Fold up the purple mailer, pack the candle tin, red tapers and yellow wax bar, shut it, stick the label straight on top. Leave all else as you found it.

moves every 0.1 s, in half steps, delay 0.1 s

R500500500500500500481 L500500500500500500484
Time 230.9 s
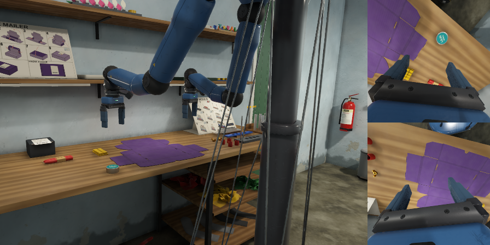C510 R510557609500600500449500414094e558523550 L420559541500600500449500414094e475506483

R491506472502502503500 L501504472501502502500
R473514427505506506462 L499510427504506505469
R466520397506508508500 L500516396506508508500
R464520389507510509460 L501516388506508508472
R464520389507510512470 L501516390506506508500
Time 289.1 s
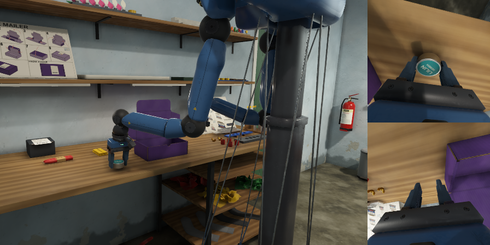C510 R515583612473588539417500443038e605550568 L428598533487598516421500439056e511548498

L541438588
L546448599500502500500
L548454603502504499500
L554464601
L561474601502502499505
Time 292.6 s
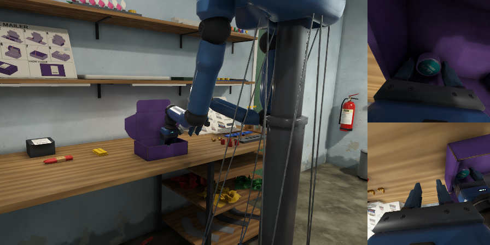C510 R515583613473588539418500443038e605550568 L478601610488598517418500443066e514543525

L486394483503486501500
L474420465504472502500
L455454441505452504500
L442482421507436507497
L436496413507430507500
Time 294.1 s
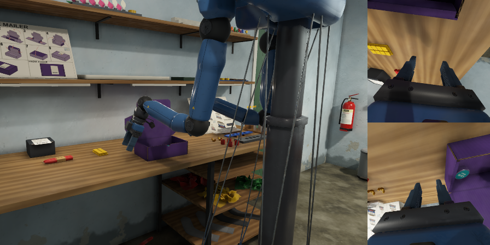C510 R515583613473588539418500443038e605550568 L427589546461592491555516418063e513548503

L416524405506450505500
L417524404507448507500
L417524404507448507500
L416524405506448505500
L422522410506452505500
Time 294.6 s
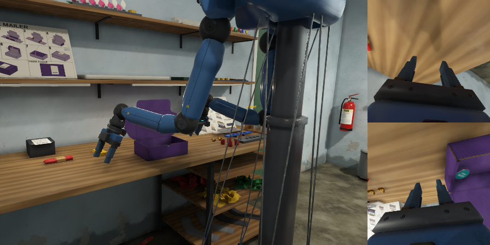C510 R515583613473588539418500443038e605550568 L407596522463591480584523452060e504546503

L453512445502472503500
L484502484
L498498501
hold
L501498502500500500500
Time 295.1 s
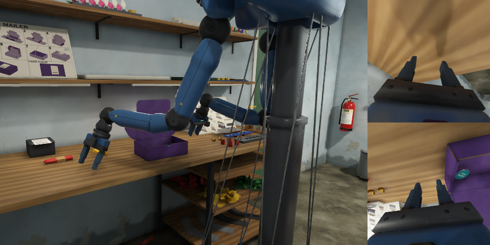C510 R515583613473588539418500443038e605550568 L398598512466591475591525468060e495543503

B499504496
B498511488
B497520480
L498502497 B496527472
B495533465
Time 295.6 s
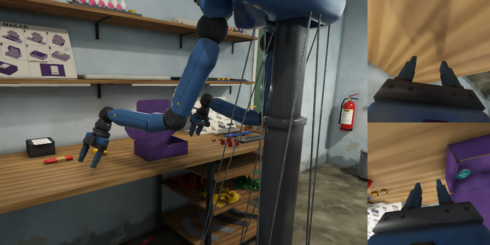C510 R516583611475588540415500447038e604550563 L395597516465591476590525464060e492543502

B495539459
B494544455
B494547451
B494549448
B494549447
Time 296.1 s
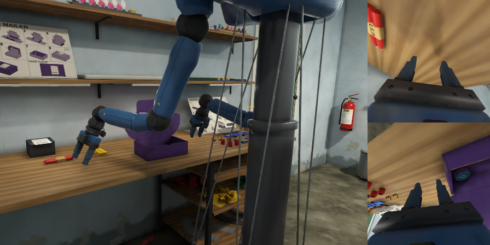C510 R518583601483588544407500464038e595550536 L381598531461591484581525447060e472543499

B493549448
B493548450
B494546452
B495541456
B495536461
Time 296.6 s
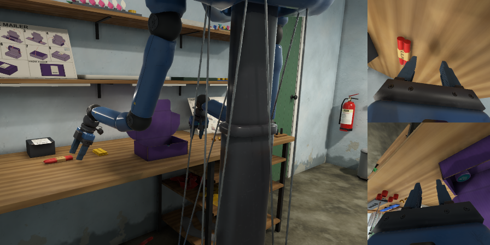C510 R518583591492588547402500483038e582550513 L370598548459591491570525433060e454543500

B495530468
B496524475
B498516482
B499508490
hold
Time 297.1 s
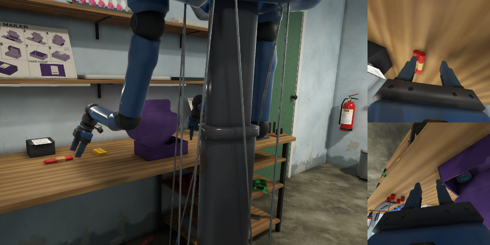C510 R517583587496588547400500491038e574550504 L367598557458591495564525427060e446543501

hold
hold
hold
hold
hold
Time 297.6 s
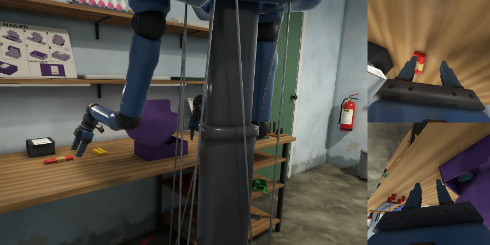C510 R518583587496588547400500491038e575550504 L367598557458591495564525427060e446543501

hold
hold
hold
L463498493490502488500
L425500485482504478500
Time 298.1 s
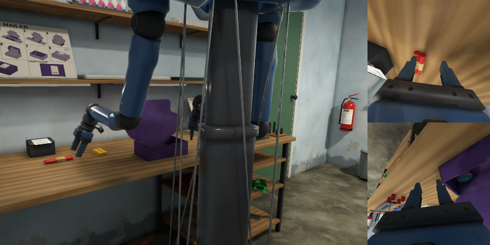C510 R518583587496588547400500491038e574550504 L367598557459591494564524427060e446543501

L412500483480502477500
L421500483480502477500
L448496488487502485500
L481496493
L500498496498502499500
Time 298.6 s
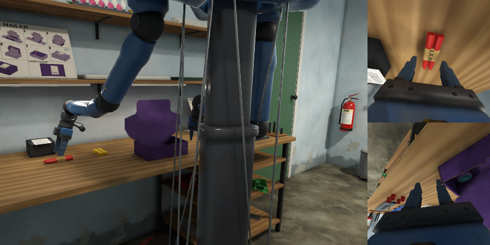C510 R517583587496588547400500491038e574550504 L347598553476595480564500423060e423527514

L501496498
hold
hold
hold
hold
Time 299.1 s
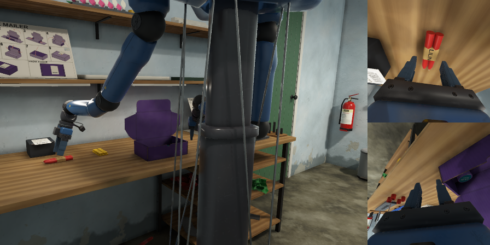C510 R518583587496588547400500491038e575550504 L347598553476595480564500423060e422526515

hold
hold
hold
L498500499
hold
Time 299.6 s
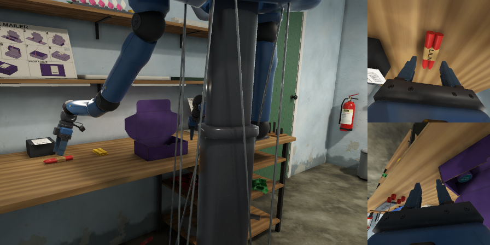C510 R518583587496588547400500491038e574550504 L347598553476595480564500423060e422526515

L500500500
L501506498
L496520494
L495532493
L497534496
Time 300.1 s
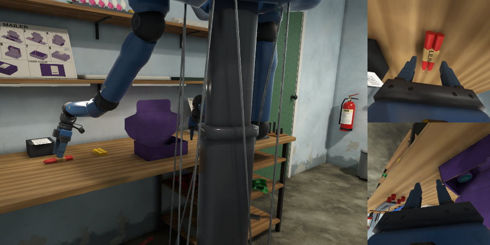C510 R518583587496588547400500491038e574550504 L347602552476595480564500423060e421525515

L498528499500500500473
L500516500
L500504500
hold
hold
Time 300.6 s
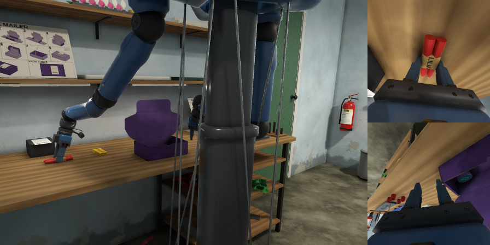C510 R518583587496588547400500491038e574550504 L347606551476595480564500423037e419523516

hold
L514472503500504500500
L529444505500510500495
L554444509500518500500
L583458517500530500500
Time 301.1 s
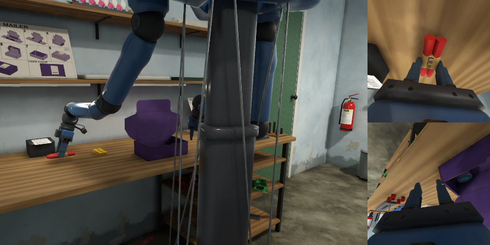C510 R518583587496588547400500491038e574550504 L353597553474595482558500418037e428532512

L603470522500538500500
L611476524498540499500
L614480523498540499500
L615482524499540497500
L615480524501542498500
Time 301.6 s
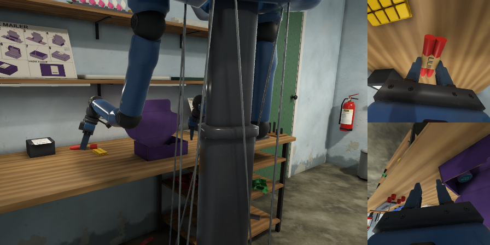C510 R518583587496588547400500491038e574550504 L379591558470595491528500404037e446542503

L615480526500542500500
L615480524498540499500
L615480524499540497500
L615480524501542498500
L617480525500542500500
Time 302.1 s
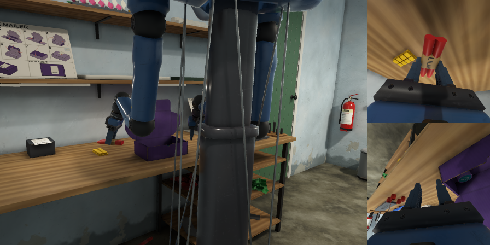C510 R518583587496588547400500491038e574550504 L413585566469595505485500401037e462548492

L617480525498542499500
L616480526499542497500
L615484530501542498500
L610490539501542498500
L605498550499544497500
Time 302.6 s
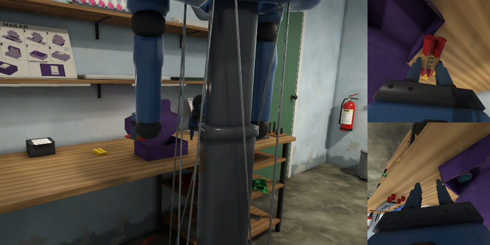C510 R518583587496588547400500491038e574550504 L442580573472595515452500412037e467549488

L599506565498546499500
L595512574500546500500
L592514575501546498500
L572510558501536498500
L537504529501518498500
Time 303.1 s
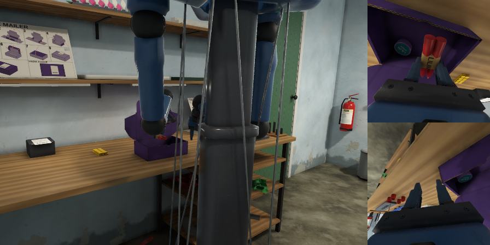C510 R518583587496588547400500491038e574550504 L468582592481595524419499441037e472546500

L512502508
hold
hold
L501498503
hold
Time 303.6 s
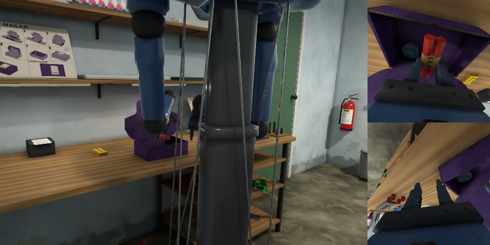C510 R518583587496588547400500491038e574550504 L470583593483595525418500443037e472546501

hold
hold
L500538496500502500500
L501574494
L500584496
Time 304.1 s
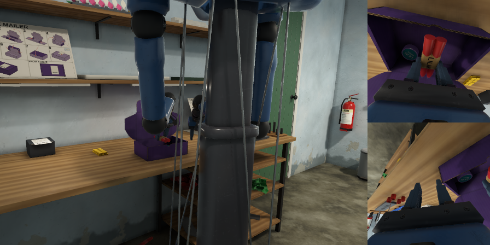C510 R518583587496588547400500491038e574550504 L470591592483595525417500444037e472547499

L501576498
L500558500
L500536500500500500510
L501518498
L501506498
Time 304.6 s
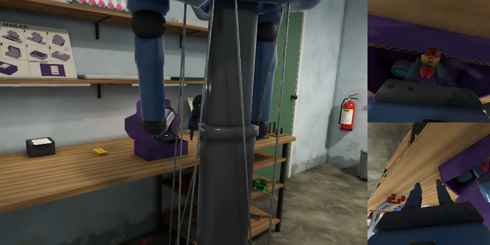C510 R518583587496588547400500491038e574550504 L470605592482595525417500444037e472547498

L500502500
hold
hold
hold
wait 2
L500448500
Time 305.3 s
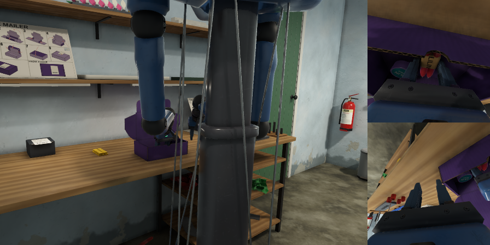C510 R518583587496588547400500491038e574550504 L470605592483595525417500444047e472547498

L496398498
L478396496502500501500
L455420491504498502503
L425448481508498502500
L399472470514496503506
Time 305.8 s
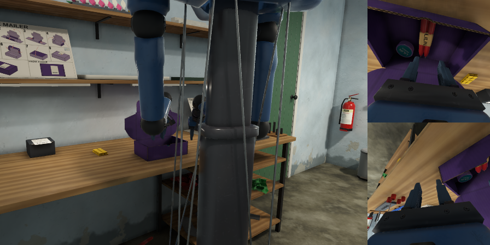C510 R518583587496588547400500491038e574550504 L463584591482594528418501443047e471547498

L387484462515496505500
L385488456515496505508
L390500448511494505500
L394512443504494504505
L394522452500494504500
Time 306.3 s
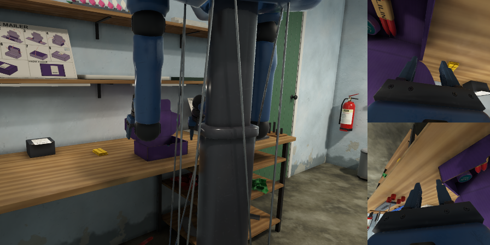C510 R518583587496588547400500491038e574550504 L430582577477590538420505440062e467550482

L391526468496492503504
L390528492495492502500
L394528516495492502505
L406534545492494498500
L421540566489494495500
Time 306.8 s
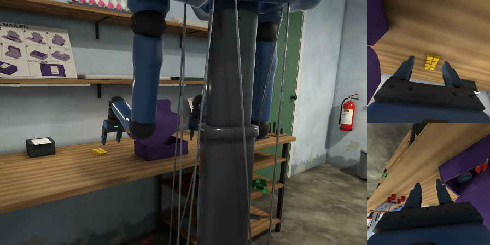C510 R518583587496588547400500491038e574550504 L401590578475591532424502435071e459548492

L431540566485496490500
L439540559479498488500
L455530545483498489500
L479514521
L496502504
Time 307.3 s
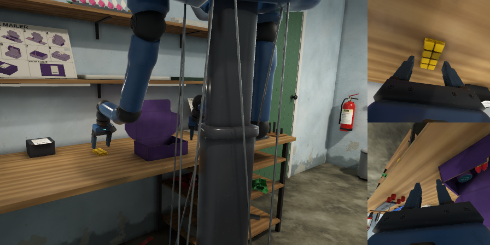C510 R518583587496588547400500491038e574550504 L387599591482597519426500432071e443537514

L502498501500500500500
hold
hold
hold
hold
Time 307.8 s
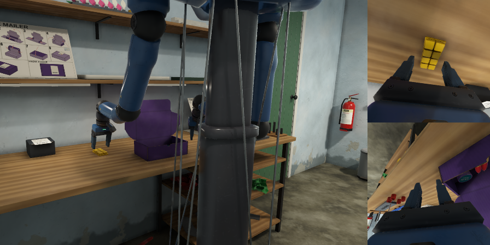C510 R518583587496588547400500491038e574550504 L387599591482597519426500432071e443537514

hold
L499514497500504500500
L500528496500508500500
L500530496
L501526498500502500474
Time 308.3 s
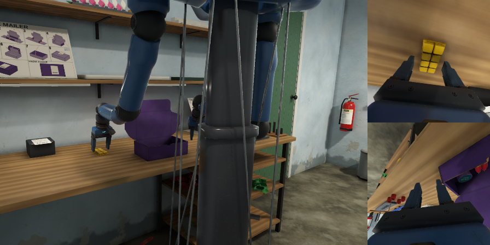C510 R518583587496588547400500491038e574550504 L387604591483597519424500435071e443537514

L500516500
L499506502
hold
hold
hold
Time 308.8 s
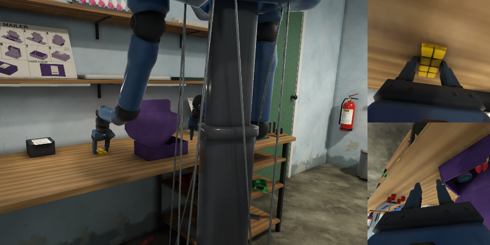C510 R518583587496588547400500491038e574550504 L387606591483597519424500435049e442537515

hold
hold
L500500500500500500495
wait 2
L501466498
L501438498
L500452500
L500482500
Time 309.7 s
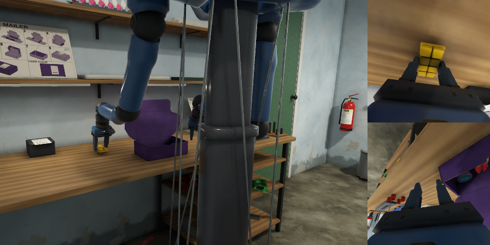C510 R518583587496588547400500491038e574550504 L387598591483597520424500435049e443537514

hold
hold
hold
hold
B499498505
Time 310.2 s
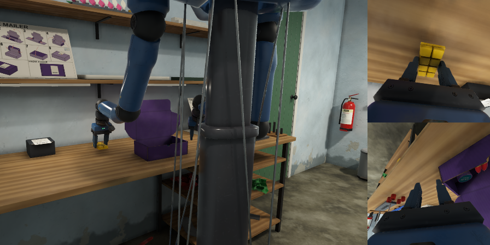C510 R518583587496588547400500491038e574550504 L387598591483597519424500435049e443537514

B496492518
B493484536
B490478550
B489475557
B489474557
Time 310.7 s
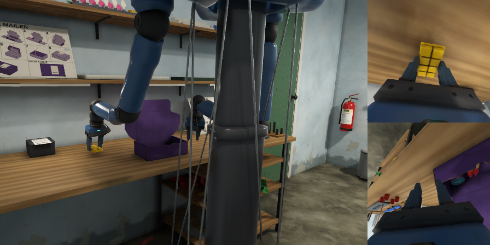C510 R512583585491588546402500481038e577550507 L382598576482597517430500428049e445537505

B491478550
B494485535
B498494516
hold
hold
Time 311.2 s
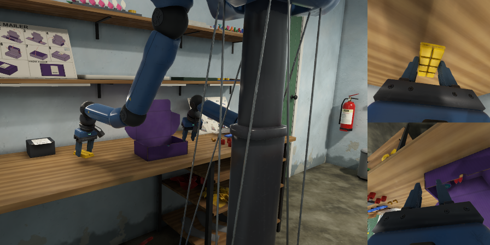C510 R507583580484588544406500466038e582550514 L379597550479597515442500418049e452537490

hold
hold
hold
hold
hold
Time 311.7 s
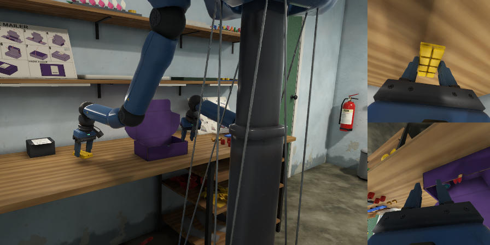C510 R506583580484588544406500467038e582550514 L379597551479597515442500418049e452537491

hold
hold
L535490509500504500500
L571480519500506500500
L587478522500506500500
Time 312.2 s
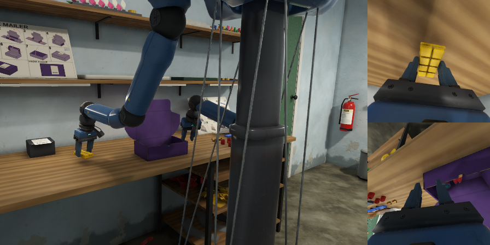C510 R506583580484588544406500467038e582550514 L383596552479597515441500419049e457540489

L585478521500508500500
L582480521500508500500
L581482523500506500500
L581482523500506500500
L581480523500508497500
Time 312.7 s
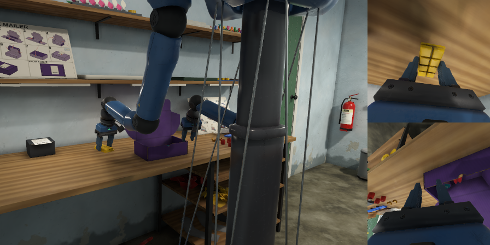C510 R506583580484588544406500467038e582550514 L407591559479596516436499423049e468544486

L582480521500508497500
L583480524500508500500
L583480524500508500500
L580480524501508498500
L576486531501510498500
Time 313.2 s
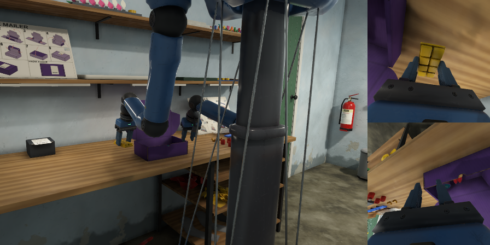C510 R506583580484588544406500467038e582550514 L427586564481597518431499428049e475546485

L574492540500512500500
L570496550500514500500
L566502555500516500500
L561508555501516498500
L556516548501514498500
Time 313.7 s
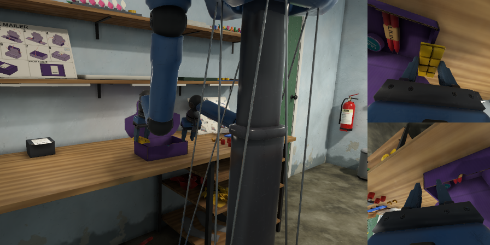C510 R506583580484588544406500467038e582550514 L447584576483597520423499437049e479545489

L539536534500510500500
L521558518500506500500
L508568507
L500568500
L498554499
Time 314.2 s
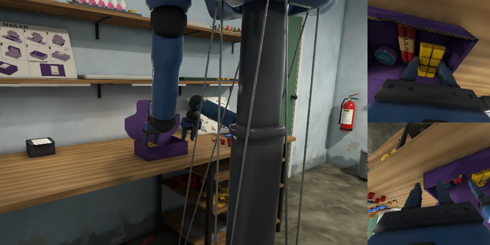C510 R506583580484588544406500467038e582550514 L457598584485597521418500443049e481543493

L500534500500500500510
L500518500
L500508500
hold
hold
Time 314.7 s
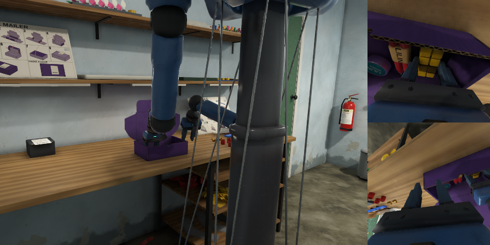C510 R506583580484588544406500467038e582550514 L456605584485597521418500443049e480543494

L501500498
hold
L500500500
hold
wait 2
R498484546500476500500 L498450499
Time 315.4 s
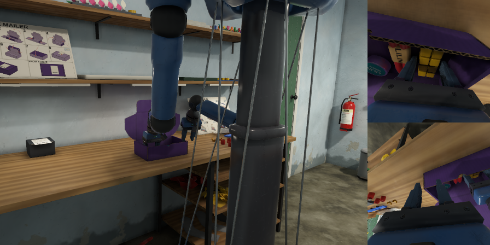C510 R506583580484588544406500467038e582550514 L456605584485597521418500443059e481543494

R495470591500454500500 L497402497501502498500
R496464608499446502500 L487392497501510498500
R496466605500444500500 L474406493503520500496
R496464605502444501500 L449424485506536500500
R496464602502446501500 L425440477507552498493
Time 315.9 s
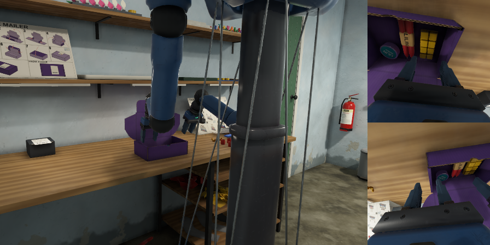C510 R505576601468588534425499434038e573549523 L454584583487596524414501450059e479543493

R496466600500446500500 L413448472510562498500
R497468595501444498500 L410452472511564496500
R496472578503442500500 L416456475511566496497
R493480557502440501500 L428462482511566499494
R491488537500438500500 L447474497511564499500
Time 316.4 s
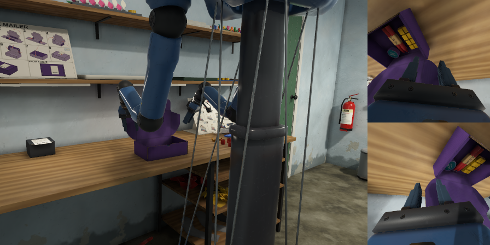C510 R504568628454588513470499405038e563540551 L431570576507593535400506504049e467542492

R490492523500436500500 L464486508510564498497
R490494518502434501500 L474492515510566498500
R490496518502434501500 L477494517511566499497
R490496518500436500500 L480496517511564499500
R493496515500442500500 L481496516510556498500
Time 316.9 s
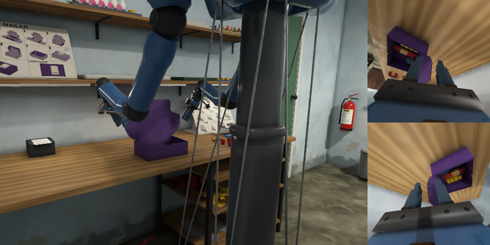C510 R501566635454588484530499405038e558526571 L421566579531589532422504562040e453533501

R496498507500464500500 L489496509507536498500
R500498503 L497498503503514500500
R501498498500496500500 L501498498
hold
L501500498500500500500
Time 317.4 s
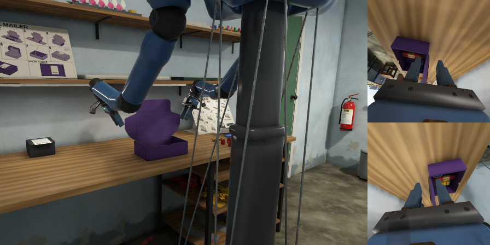C510 R500565638461587471557498418038e554516580 L418565581541587527443502582040e447527506

hold
L499500502
hold
hold
hold
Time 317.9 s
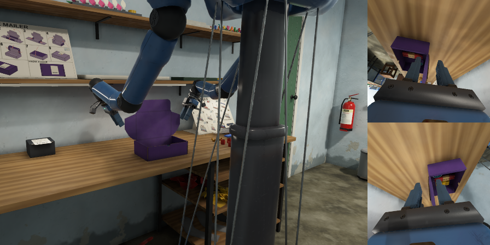C510 R500565637461587471557498418038e554515580 L418565581541587527443502582040e447526506

R501498498 L501498498
R501498498 L501498498
R501498498
hold
hold
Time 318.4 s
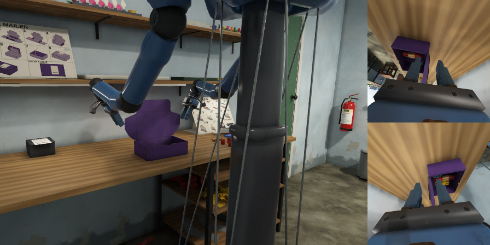C510 R500565637461587471557498418038e554516580 L418565581541587527443502582040e447527506

R476506488502500501493 L519506514502502501491
R454514476503500500484 L539514528502504501482
R448516468 L548516533
R451514468500500500468 L546514532500500500466
R470510479 L531508519
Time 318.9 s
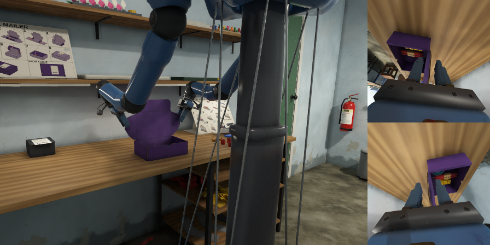C510 R490568631461588472557499418021e549518576 L428569588541587526444501583018e451527509

R490504494 L510502506
R498500499 L502500501
hold
hold
R502500491502526501500 L507500495502478501500
